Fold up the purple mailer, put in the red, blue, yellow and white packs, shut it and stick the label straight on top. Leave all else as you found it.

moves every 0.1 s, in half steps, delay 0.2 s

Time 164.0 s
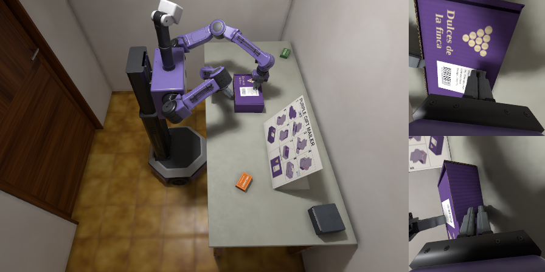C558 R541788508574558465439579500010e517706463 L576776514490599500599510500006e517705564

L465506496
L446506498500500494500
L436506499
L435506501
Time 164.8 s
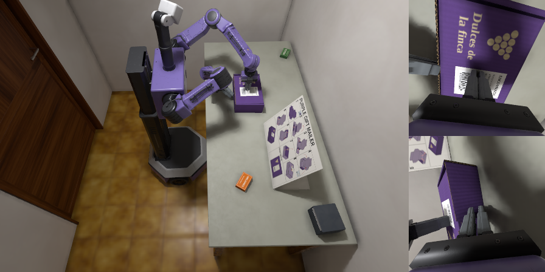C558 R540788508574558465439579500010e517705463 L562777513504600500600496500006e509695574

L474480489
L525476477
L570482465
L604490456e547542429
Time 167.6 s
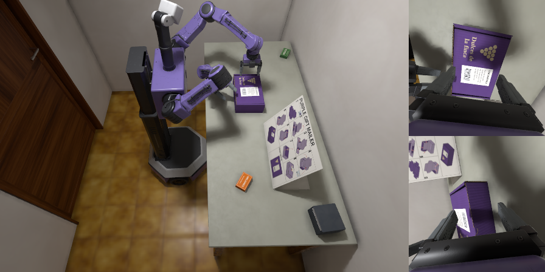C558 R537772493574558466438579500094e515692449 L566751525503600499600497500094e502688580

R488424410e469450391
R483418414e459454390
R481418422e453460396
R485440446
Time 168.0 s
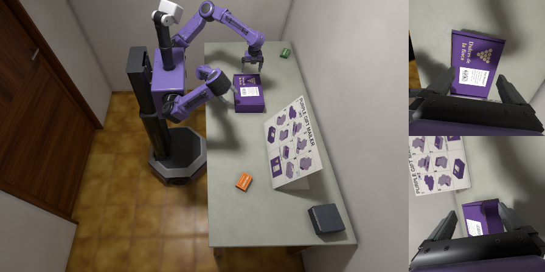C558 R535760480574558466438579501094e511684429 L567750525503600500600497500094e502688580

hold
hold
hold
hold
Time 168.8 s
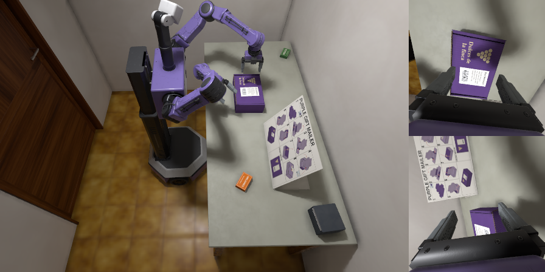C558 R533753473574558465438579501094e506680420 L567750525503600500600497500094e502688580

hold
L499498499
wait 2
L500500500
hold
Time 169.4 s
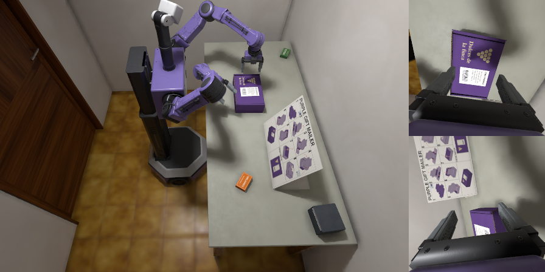C558 R533753473574558465438579501094e506680420 L567750525503600500600497500094e502688580

hold
hold
hold
hold
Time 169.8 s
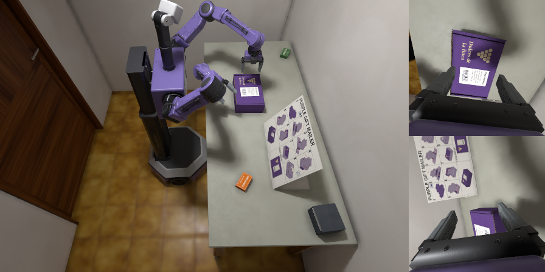C558 R533753473574558465438579501094e506680420 L567750525503600500600497500094e502688580

hold
hold
hold
hold
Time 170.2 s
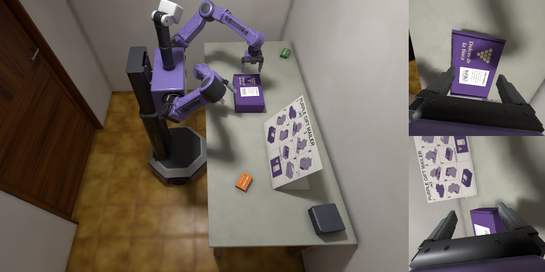C558 R533753473574558465438579501094e506680420 L567750525503600500600497500094e502688580

done
